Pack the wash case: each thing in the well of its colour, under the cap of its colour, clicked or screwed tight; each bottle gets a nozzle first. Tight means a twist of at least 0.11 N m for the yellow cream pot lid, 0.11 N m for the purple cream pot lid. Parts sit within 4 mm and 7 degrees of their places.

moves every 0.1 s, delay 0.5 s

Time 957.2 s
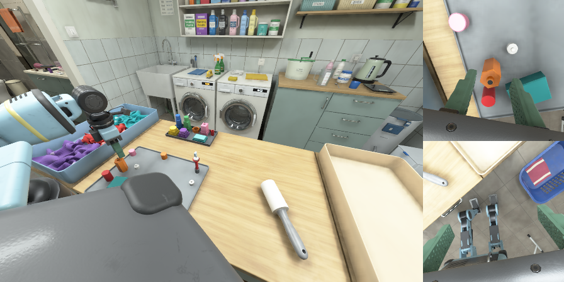C538 R581533243500600500569500427110e609514181 L408593355501600501571500430044e365548290 E547538

L500515500
L499522500
L499524500e500504499
L500519500e500507499
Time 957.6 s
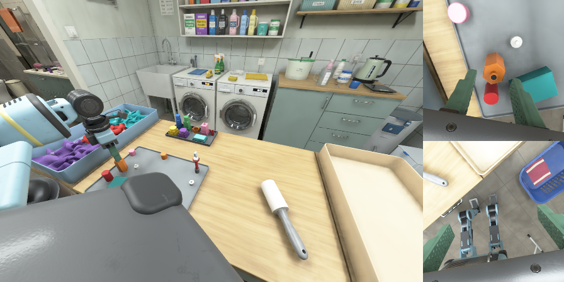C538 R581533243500600500569500427110e609514181 L406595353501600501571500429044e364548288 E547538

L501512500e500503500
L500506500
hold
hold
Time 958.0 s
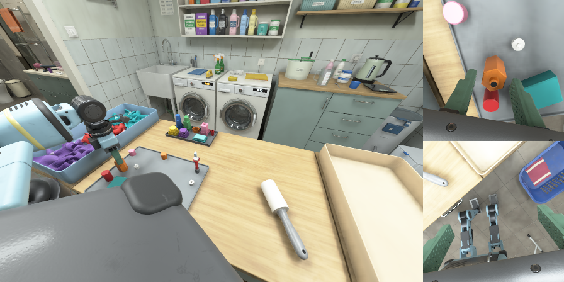C538 R581533243500600500569500427110e609514181 L406601354501600501571500429044e364548288 E547538

hold
L500500499500500500480
hold
L500500500
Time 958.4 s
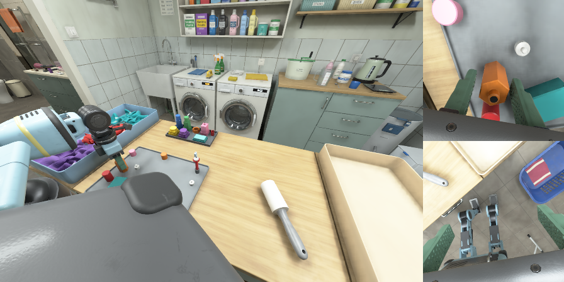C538 R581534244501600500569500427110e609514181 L406608354501600501571500430044e365550288 E547538

hold
hold
L500500500500500500493
L500500500500500500504
hold
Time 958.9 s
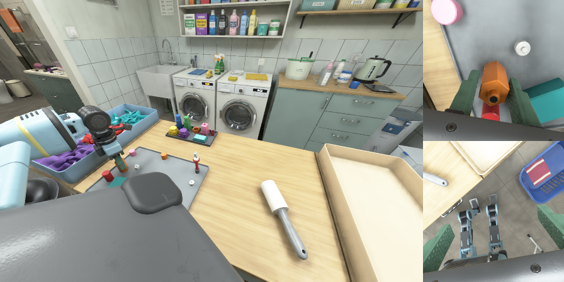C538 R581534243500600500569500427110e609514181 L406608354501600501571500430030e365550287 E547538

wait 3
L501493502
L504485505
L513478513500498500500
L522473522500496500500e509499531
L531472531500495500500e514498542
L536474537500494500500e521495550
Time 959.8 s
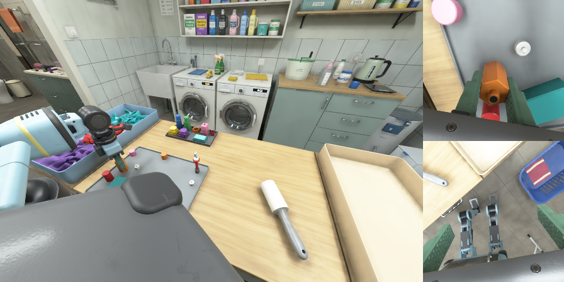C538 R581534243500600500569500427110e609514181 L406608354501600501571500430029e365550288 E547538

L539479541500493500500e526493552
L541483541500493500500e530495550
L541485542501493500500e535493548
L541489542500493500500e538494545
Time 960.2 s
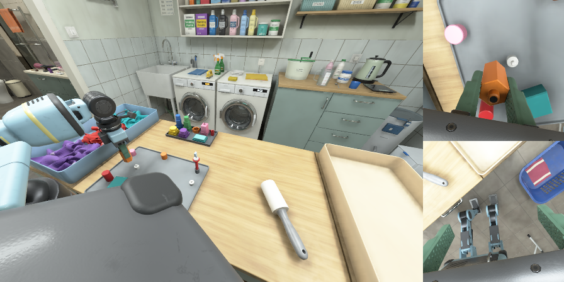C538 R581533243500600500569500427110e609514181 L413597361501600501574500432029e366548295 E547538

L542492543500493500500
L542494543501493500500
L542497543501493500500
L541499543501493500500
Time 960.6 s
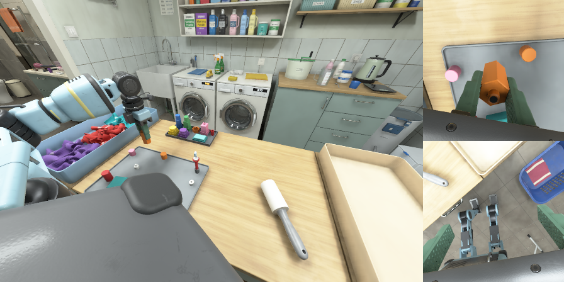C538 R581533243501600500569500427110e609514181 L431587378501600500580499440029e378546318 E547538

L540504543501493500500e556495527
L539508541501493500500e558495521
L533512536502494501500e556497517
L527517530501495501500
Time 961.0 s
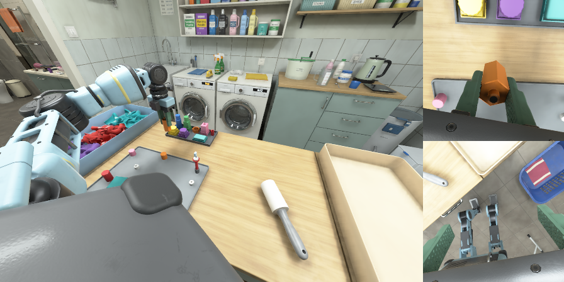C538 R581533243501600500569500427110e609514181 L449584397502600499586498449029e397543337 E547538

L522519525501496500500
L516523519501497500500
L509525513
L503519507
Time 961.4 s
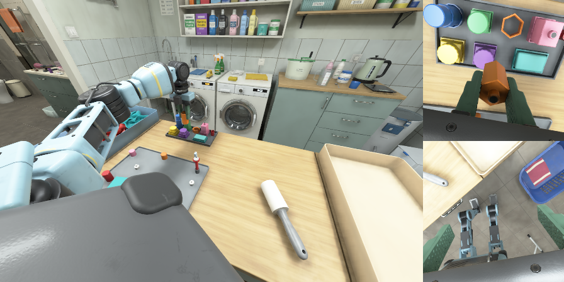C538 R581534243501600500569500427110e609514181 L467586415502600499591498459029e422542350 E547538

L500511502501500500500
L499505500
hold
hold
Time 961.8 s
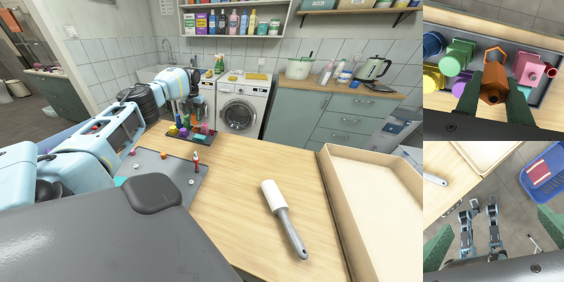C538 R581533243501600500569500427110e609513181 L476595424502600499593498464029e445543353 E547538

L500502500
L500505500
L500509500
L500512500
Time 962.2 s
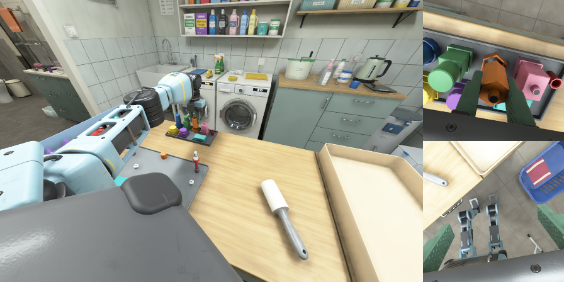C538 R581533243501600500569500427110e609513181 L477599425502600500593498464029e448545353 E547538

L500513500
L500512500
L500508500
L500505500
hold
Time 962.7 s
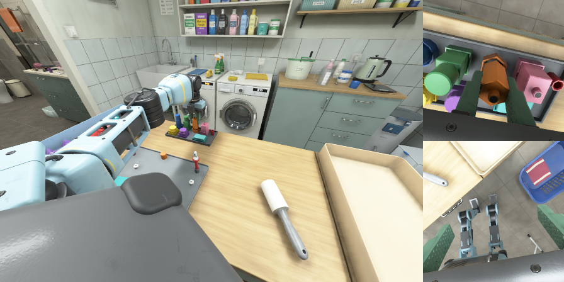C538 R581533243500600500569500427110e609514181 L477601425502600500593498464029e448547353 E547538

hold
L500501500500500500515
hold
hold
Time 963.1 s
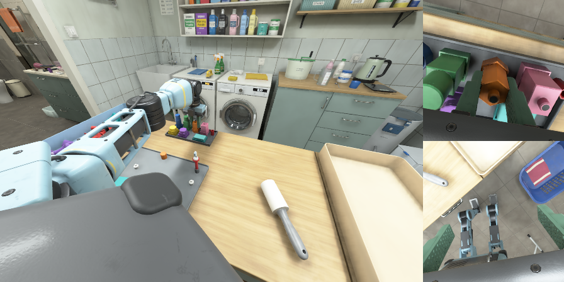C538 R581533243500600500569500427110e609514181 L477606425502600500593498464029e449549353 E547538

hold
L500496500
L500489500
L499476499
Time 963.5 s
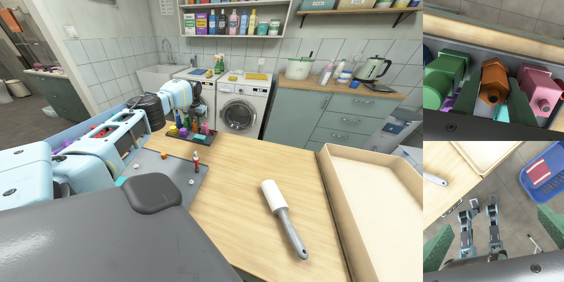C538 R581533243500600500569500427110e609513181 L477607425502600500593499464040e449549353 E547538

L498461498500499500500
L494458493
L488465485500499500500e463484498
L484472479500498500500
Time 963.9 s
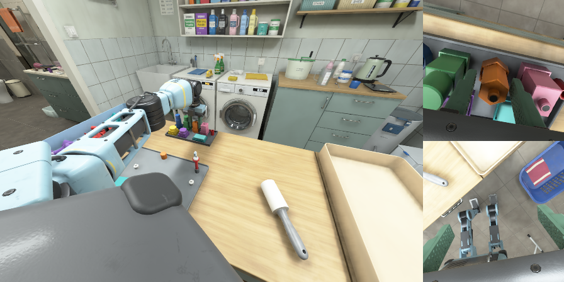C538 R581533243500600500569500427110e609514181 L477606425502600500593498464044e448549353 E547538

L480477474499498500500
L476484468499498500500
L472489462499497500500
L468495456499496500500
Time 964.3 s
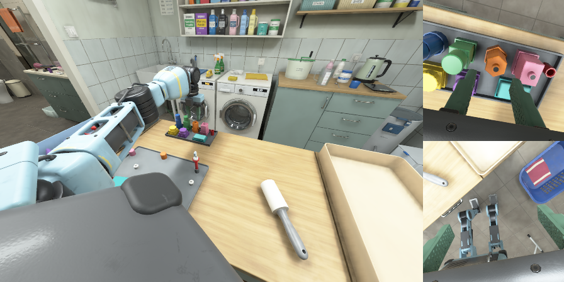C538 R581533243500600500569500427110e609513181 L475590423502600501594499465044e443543353 E547538

L465501451499496499500
L464506449499496499500
L464508448499496500500
L465511448499497500500
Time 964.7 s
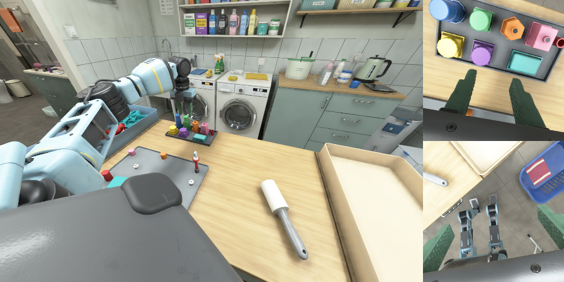C538 R581533243500600500569500427110e609513181 L465581410501600501595499468044e422540350 E547538

L467514448499497500500
L468516448499496500500
L468518448499496500500
L469520448499497500500e468501447
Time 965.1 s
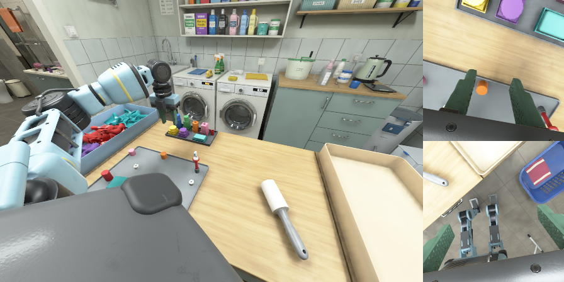C538 R581533243500600500569500427110e609514181 L450581389502600501597499474044e398543338 E547538

L470521449499497499500e472503444
L471522451499496499500e477504442
L473523454499497500500e482503443
L478521462499498500500e489503452
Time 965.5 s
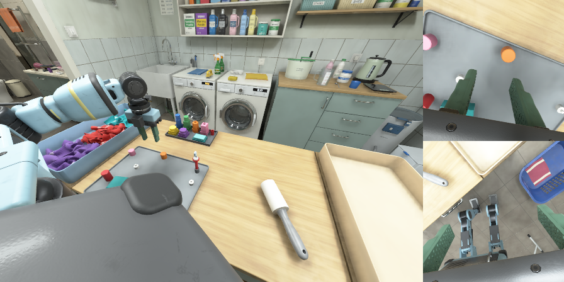C538 R581533243500600500569500427110e609513181 L435588366501600501598499479044e378544319 E547538

L484518471500498500500e494501462
L489515481
L494510490
L498505496
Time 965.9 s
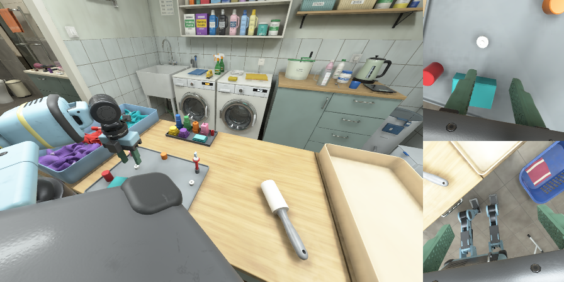C538 R581533243500600500569500427110e609513181 L422598344502600501599499485044e366545294 E547538

hold
L500500500
hold
L500500500499499500540
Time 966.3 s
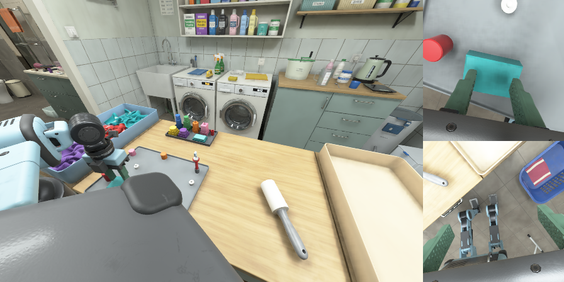C538 R581533243500600500569500427110e609514181 L416605333501600501599499487044e363546277 E547538

L500500500499499500540
L500500501500500500540
L500500500500500500528
L500500500
hold
L500501500
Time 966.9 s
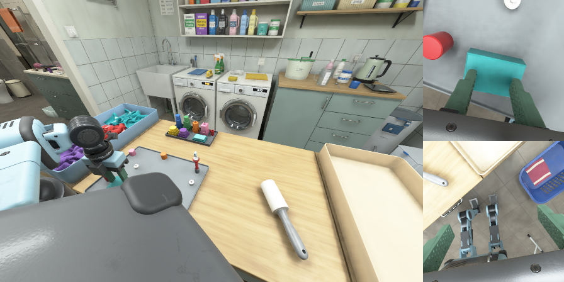C538 R581533243501600500569500427110e609514181 L416606333501600500599499487050e363546276 E547538

L499506500
L499511500
L500511499
L500509500e500505500
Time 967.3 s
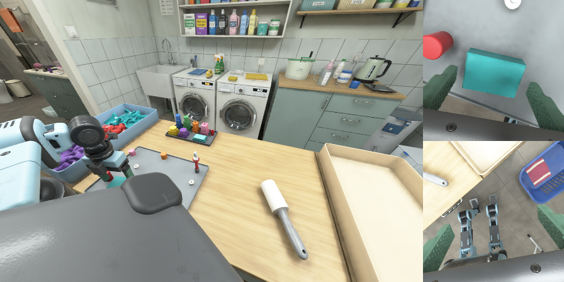C538 R581533243500600500569500427110e609514181 L416606333501600500599499487092e363546276 E547538

L500506500
hold
hold
hold
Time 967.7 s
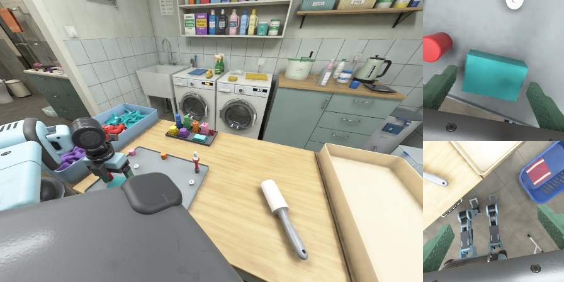C538 R581533243500600500569500427110e609514181 L415609333501600500599499487092e363546276 E547538

L500500500500500500460
L500500500500500500460
L500500500500500500460
L500500500500500500490
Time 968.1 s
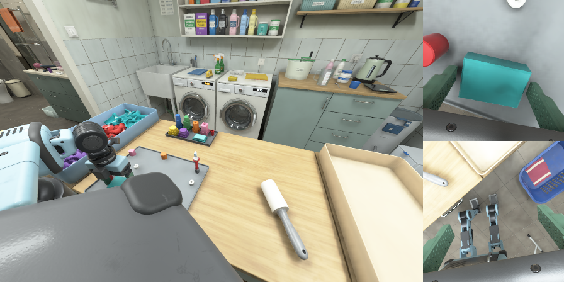C538 R581533243500600500569500427110e609514181 L415611333501600500599499488092e363547276 E547538

L500500500500500500490
L500500500500500500490
hold
hold
hold
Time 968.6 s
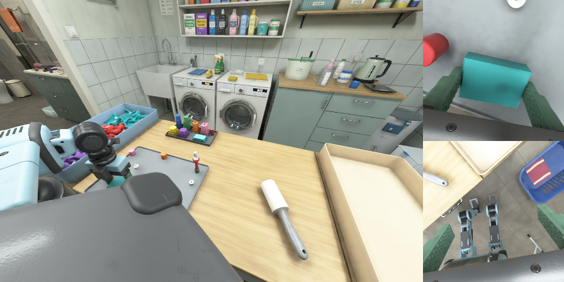C538 R581533243500600500569500427110e609514181 L416611333501600500599499487077e363547276 E547538

hold
L501492502
L504484506
L513477517500502500500
L523473531500503500500e507499544
L531475541500503500500e513501557
L536480547500504500500e520499564
L538484549501504500500e528497564
L539488549501504500500e532496559
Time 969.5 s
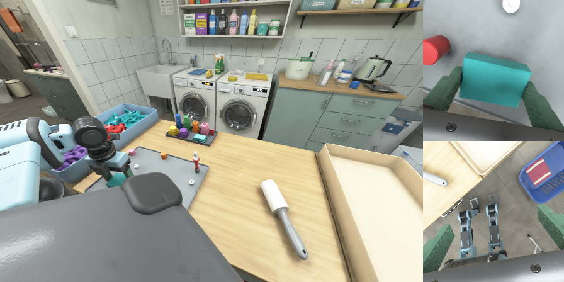C538 R581533243501600500569500427110e609514181 L417607335501600500599499487077e363546278 E547538

L541492548500504500500e536501556
L543492549501504500500
L543497548501504500500
L543500546501505500500
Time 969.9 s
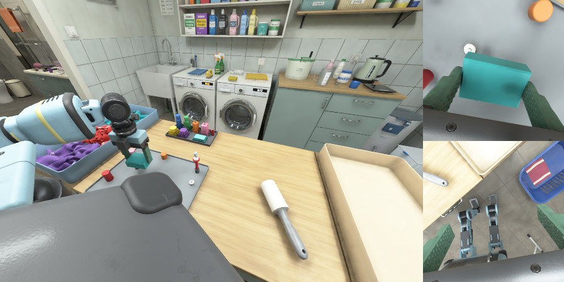C538 R581534243501600500569500427110e610514181 L431597353502600500598498481077e369547301 E547538

L545502545501505500500
L546505544501504500500
L545509542501504500500
L542514537501504500500e553500523
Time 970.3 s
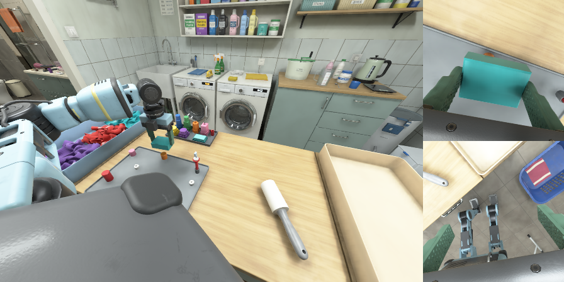C538 R581533243501600500569500427110e609514181 L449592374501600499597499476077e384545326 E547538

L534519529501503500500
L523520521502502500500
L512519512
L504514506
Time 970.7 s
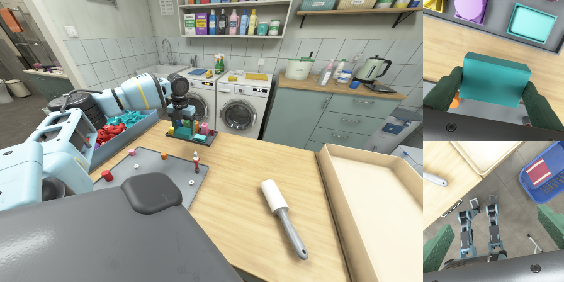C538 R581533243501600500569500427110e609514181 L470593394502600499595498469077e406544343 E547538

L500508502
hold
hold
L499500500
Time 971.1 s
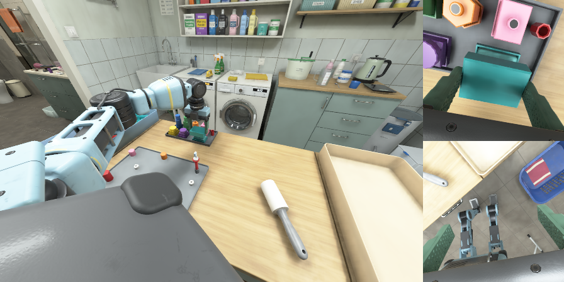C538 R581533243501600500569500427110e609514181 L484601405502600500594498465077e426546351 E547538

hold
L499500500
L499500500
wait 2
L500502500
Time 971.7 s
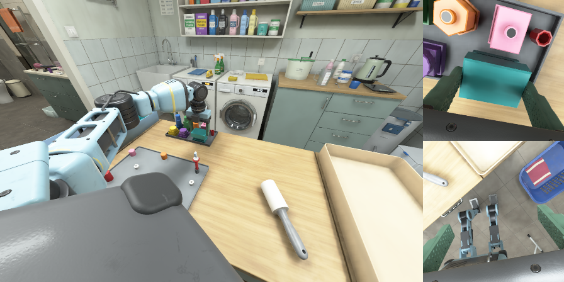C538 R581533243500600500569500427110e609514181 L484604406502600500594498465077e428547351 E547538

L500505500
L500509501
L500513501
L500513500
L500511499500501500500
L500508500
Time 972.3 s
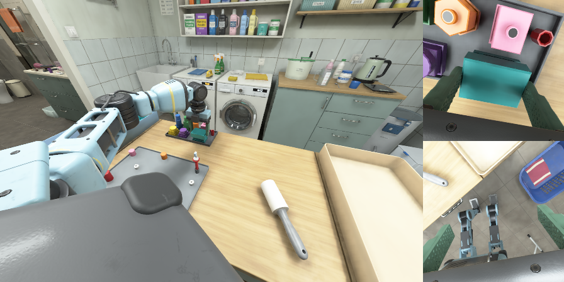C538 R581533243500600500569500427110e609514181 L484604406502600500594498465077e428547351 E547538

L500505500
hold
hold
L500500501
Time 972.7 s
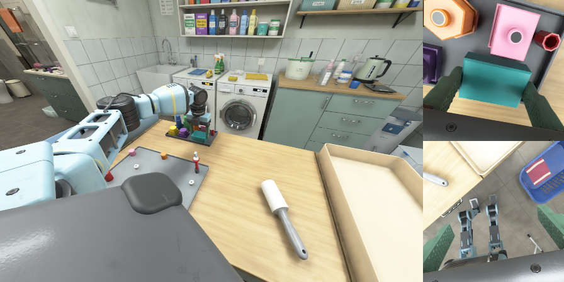C538 R581533243500600500569500427110e609514181 L484609406502600500594498465077e428549351 E547538

hold
hold
hold
L500501500500500500512
hold
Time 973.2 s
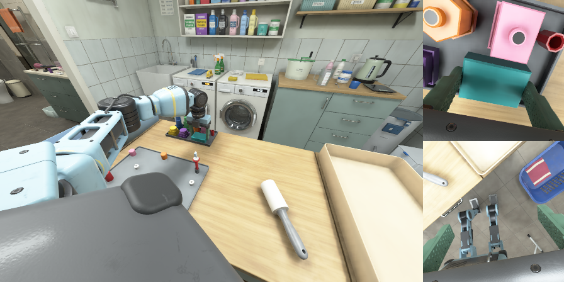C538 R581533243500600500569500427110e609514181 L484611406502600500593498465077e429550351 E547538

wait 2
L500499500
L499495499
L498488498
L490478493
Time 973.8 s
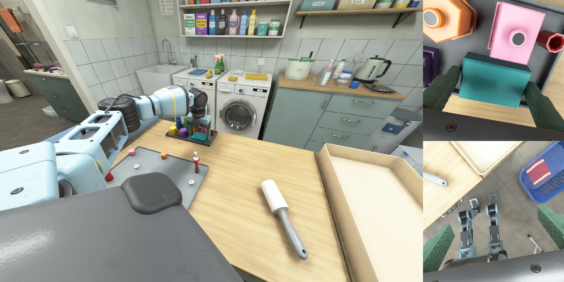C538 R581533243500600500569500427110e609514181 L484611406502600500593498465089e429550351 E547538

L481469485
L469470476
L458477468
L452487463
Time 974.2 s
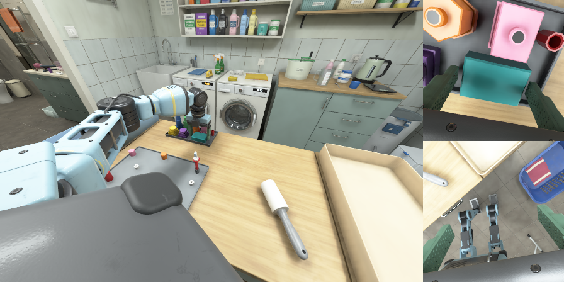C538 R581533243500600500569500427110e609514181 L484610406502600500593498464089e428549351 E547538

L451494462499499500500
L451500462
L451503461
L451507461e455499457
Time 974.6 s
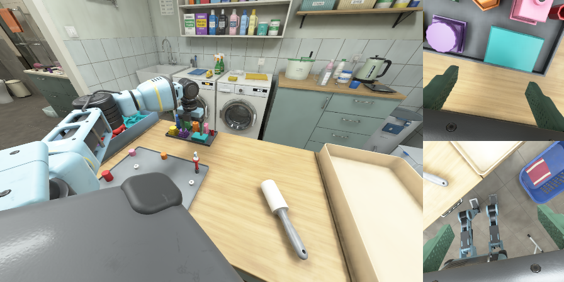C538 R581533243500600500569500427110e609514181 L473598398502600501593499464089e417546348 E547538

L451510462e460501454
L453513464e465500453
L456515465e470498452
L463515470e477498457
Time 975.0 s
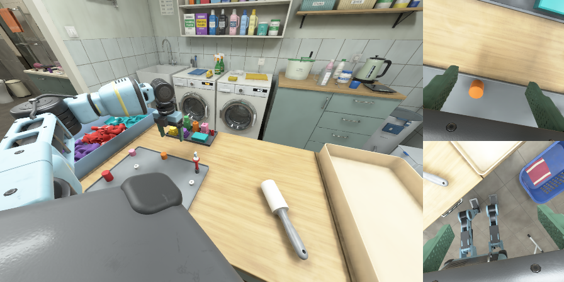C538 R581533243500600500569500427110e609514181 L452596381502600501594499465089e393544334 E547538

L471515477e484499466
L482512487e491499479
L490510493e496499490
L496506497e499500497
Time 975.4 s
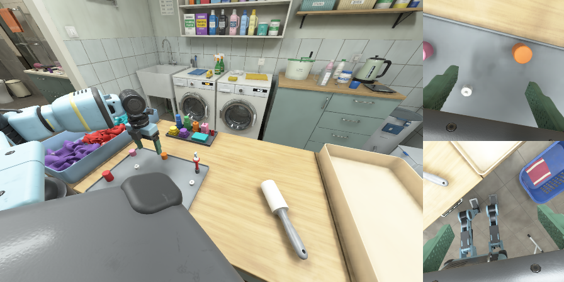C538 R581534244501600500569500427110e610514181 L431601365502600501594499465089e375545314 E547538

L499502499
hold
hold
hold
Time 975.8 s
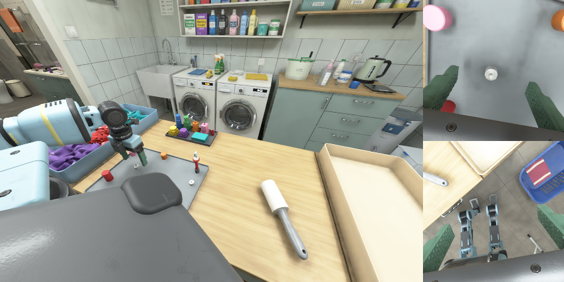C538 R581533243500600500569500427110e609513181 L419606357502600500594499465089e368543299 E547538

hold
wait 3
L501504501500500500460
L501509501500501500460
L500513500500500500460
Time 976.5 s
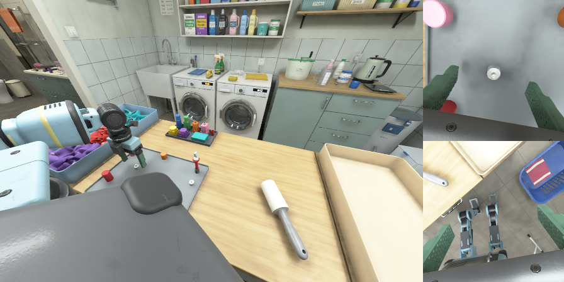C538 R581533243500600500569500427110e609514181 L419607356501600500594499465089e367543298 E547538

L499514499500500500465
L500511499
L500507500
hold
hold
